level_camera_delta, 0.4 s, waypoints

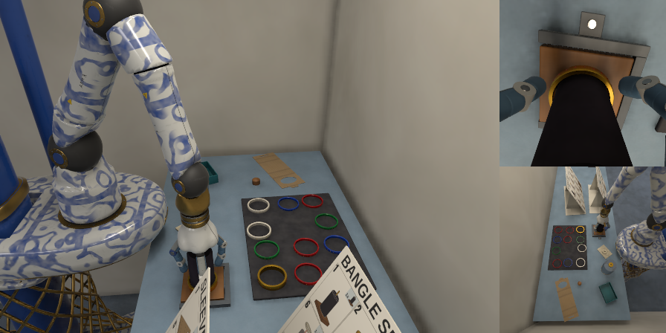R -120 623 598, 1 100 -1, 95 -1 -30, 77, tips 0 -47 147, 40 23 147, -40 23 146. Base. Camera 673, -1 50 87, 100 2 0

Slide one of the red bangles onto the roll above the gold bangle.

R500489500500500500502t500499500i501501500m499501500 B500500500
